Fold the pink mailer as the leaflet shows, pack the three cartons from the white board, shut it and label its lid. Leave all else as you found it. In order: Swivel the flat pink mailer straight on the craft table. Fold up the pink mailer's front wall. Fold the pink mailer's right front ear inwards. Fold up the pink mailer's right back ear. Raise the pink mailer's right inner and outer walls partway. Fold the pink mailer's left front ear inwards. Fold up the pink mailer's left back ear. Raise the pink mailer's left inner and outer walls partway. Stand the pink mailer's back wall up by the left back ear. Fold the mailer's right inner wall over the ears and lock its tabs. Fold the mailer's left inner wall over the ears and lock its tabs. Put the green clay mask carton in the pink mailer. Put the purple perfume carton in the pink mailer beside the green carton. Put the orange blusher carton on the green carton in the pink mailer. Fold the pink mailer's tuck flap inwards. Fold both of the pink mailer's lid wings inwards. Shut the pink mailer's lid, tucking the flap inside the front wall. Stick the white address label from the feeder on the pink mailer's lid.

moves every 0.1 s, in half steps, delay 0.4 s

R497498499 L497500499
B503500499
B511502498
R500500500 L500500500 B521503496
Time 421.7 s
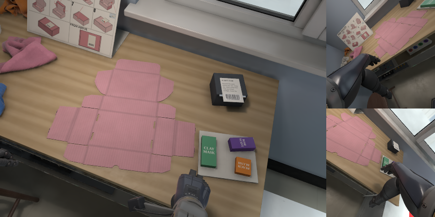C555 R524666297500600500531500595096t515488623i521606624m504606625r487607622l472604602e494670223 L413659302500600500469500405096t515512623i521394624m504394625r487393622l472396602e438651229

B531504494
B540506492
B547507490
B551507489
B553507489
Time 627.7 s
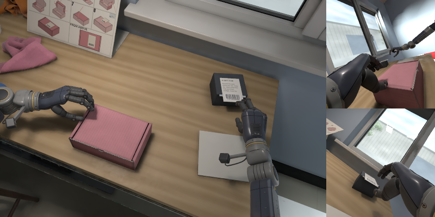C555 R580674372502561579501421561040t515519624i524574625m506574625r490540566l478539560e562638245 L451676366578562490438574474044t515482623i521423626m504423625r488422621l473420609e358672301

R498508540511502500500t500503500i500495500m500495500
R498502525t500503500i500495500m500495500 Lt498513501
R499498513t500503500i500495500m500495500
Rt500504500i500495500m500495500
Ri500495500m500495500 Lt497514500
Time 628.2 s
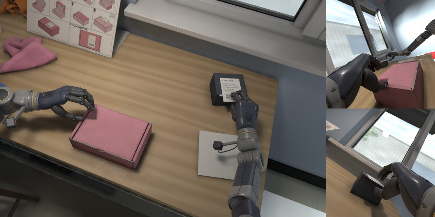C555 R580682389502550587501413550028t515524624i524567625m506567625r490540566l478539560e553647268 L451676367578562489438574474044t516482624i521423626m504423625r488422621l473420609e358672301

R500498500t500504500i500495500m500494500
R500496500t500504500i500495500m500494500 Lt497515500
Rt500504500i500495500m500494500
R499496498t500504500i500495500m500494500
R499494498502500499500t500504500i500495500
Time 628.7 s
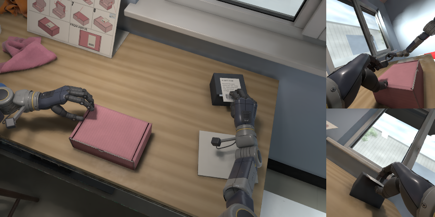C555 R580682392502549587501413549015t515529624i524560625m506559626r490540566l478539560e550647274 L451676366578562489438574474044t515482624i521423626m504423625r488422621l473420609e358672301

R498492496504500500500t500504501i500496500 Lt498516500
R498492494t500504500m500499499
R497490493t500505500
R498484486m500498499
R498480475t501511496i498494498m499493497r500500498l500500498 Lt497517500
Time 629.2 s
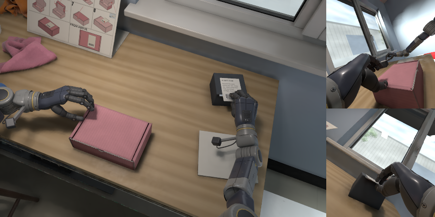C555 R580681392502548588501412548002t515535624i524552626m507551626r490540566l478539560e550647274 L451676366578562489438574474044t515482624i521423626m504423625r488422621l473420609e358672301

R500476459t502521491i496489495m498488494r500500497l501500497
R499470442502500499500t503528487i496485493m498485492
R497466427508500499500t503526488r500500497l501501497
R496464419517498499500r500500497e509510418
R496458415526498500500t502526488l501500497e498514423 Lt498517500
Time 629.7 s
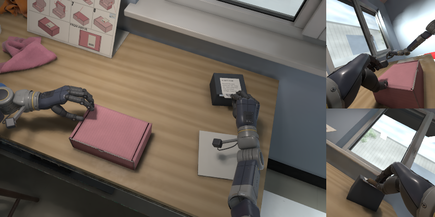C555 R580677388502547588502412547000t515539624i524550626m506550625r490540565l478539559e553647268 L451676366578562489438574474044t515482624i521423626m504423625r488422621l473420609e358672301

R489450413529500501500r500500497l500500498
R461452423526502500500 Lt498518499
R428460437522506501500i494488494r500501497l500500498
R398478461510510504500
R381492481500510504500i495487494m498487492r500501498l500501498
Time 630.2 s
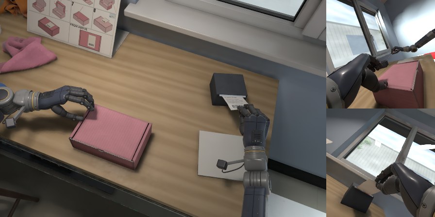C555 R580666367503534594501406534000t516540624i525549625m506549625r490540561l479540555e556650245 L451676366578562489438574474044t515483624i521423626m504423625r488422621l473420609e358672301

R374498490493510505500e412566466 Lt499516500
R375500492491510504500t502525488i500484493m499490493r499501498
R377502491493510503500 Lt499515500
R384500493495510504500t500525488r499501499l500501499e379550493
R403496496495508504500i495487494m501489493r500502499e432522494 Lt499514500
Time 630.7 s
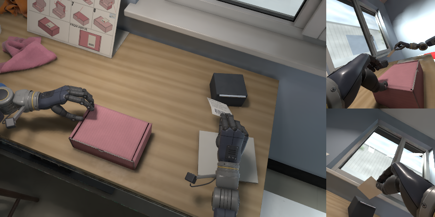C555 R556660355510524596506403524000t516540624i518550625m506548625r490541558l479540552e540665226 L451676366578562489438574474045t515483624i521423626m504423625r488422621l473420609e358672302

R422498496494506502500t498527488i494490495e491500493
R434504493494506502500e511496495
R431504492494508502500t499525488i498485492m500490494e507498501
R408502493494510502500e504502514
R387502494493510503500t497525488i496485493e508508534
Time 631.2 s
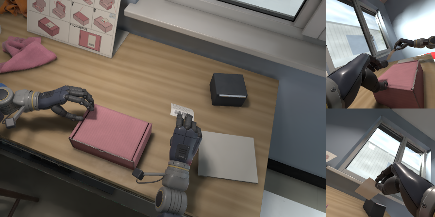C555 R526660353518530594513405528000t517539624i522550625m504548624r490543556l478542551e512679222 L451676366578562489438574474044t515482624i521423626m504423625r488422621l473420609e358672302

R379504493491512504500i494490496e503514553
R377506491491512504500e482520564
R377504491491512504500e452522566
R390504492493512503500i495488494e431520553 Lt498514500
R434502493494506502500
